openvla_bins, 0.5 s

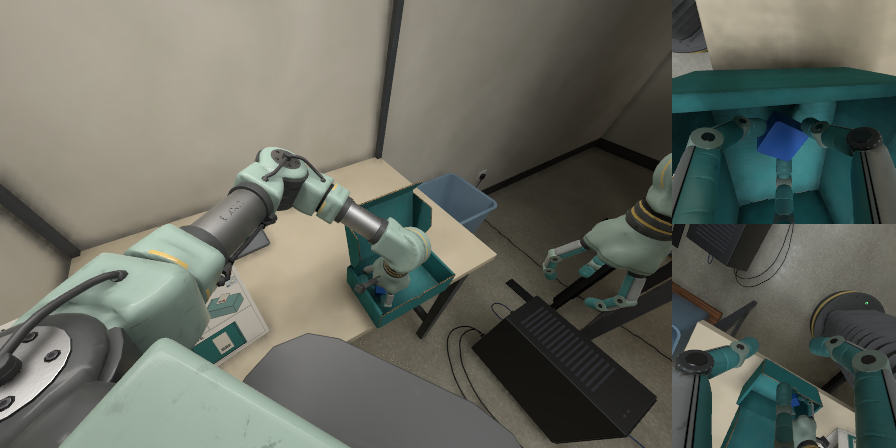R 442 105 469, 0 69 73, -82 41 -39, 60, tips 0 -38 147, 33 19 147, -33 19 147. L 129 173 705, -4 53 85, -85 -47 25, 42, tips 0 29 146, 24 -14 145, -26 -15 146. Base. Camera 677, 0 -68 -73

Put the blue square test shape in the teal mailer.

128 128 128 128 128 128 108 128 128 128 128 128 128 128 128 128 128 135 135 128 128 128 48 128 130 129 131 127 130 125 126 130 128 128 128
